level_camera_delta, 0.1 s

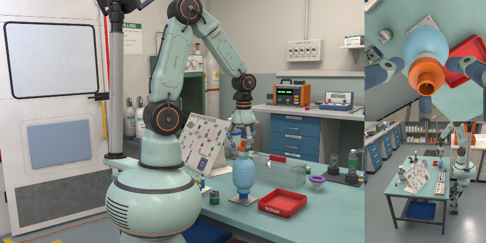R 234 328 1234, 0 100 0, 94 0 -34, 58, tips 0 -37 146, 32 19 146, -32 18 147. Base. Camera 1342, -1 18 98, 100 3 0

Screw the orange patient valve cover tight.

R500500500500448500501t500500500i501501500m500500500 B500500500
